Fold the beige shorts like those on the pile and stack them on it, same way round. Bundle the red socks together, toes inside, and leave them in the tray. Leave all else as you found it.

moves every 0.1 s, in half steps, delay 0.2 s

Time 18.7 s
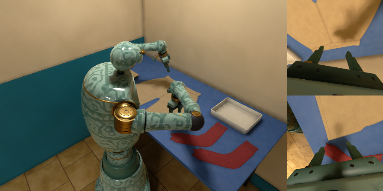C537 R544717480500600500576500565060e554659408 L538697597527596506480500598062e451652599

R500512500 L431506514498492506500
R500514500 L424508515498492506500
R498514499 L421510513499490504500
R498514499 L417514512498490506500
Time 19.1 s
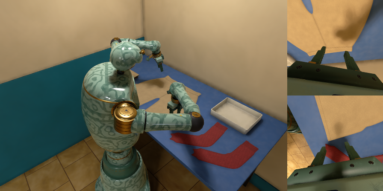C537 R545719480500600500576500565060e553660408 L526699600524597506474500597060e442640597

R498514499 L415516510498488506500
R498514499 L412520507498488508500
R498516499 L411522502498488508500
R500516500 L412522500498488508500e455470469
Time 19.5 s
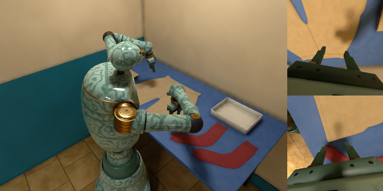C537 R544722480500600500576500565060e553663408 L508702602520598507466500594060e431626591

R500516500 L413524498498488506500e457474468
R498516499 L414526495498488506500e461478469
R498516499 L415528491498488508500
R500516500 L421528486498488508500
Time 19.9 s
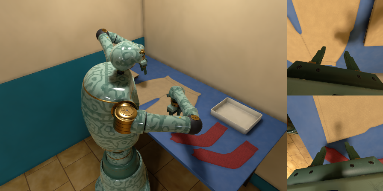C537 R544726480500600500576500565060e552665408 L490708602515599507458500591060e421618585

R500516500 L423530485498488508500
R498516499 L426530482498488508500
R498516499 L431528479496488507500e481492480
R500514500 L434530478496488507500e482498484
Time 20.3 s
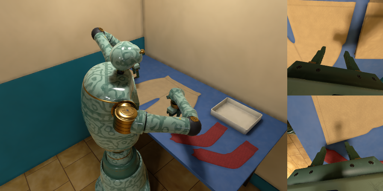C537 R544730480500600500576500565060e552668408 L472715599509599507450499586060e414613578

R500514500 L438534477494488506500
R500512500 L443534474494488506500
R498512499 L446534473494488506500
R500510500 L452532473496490505500
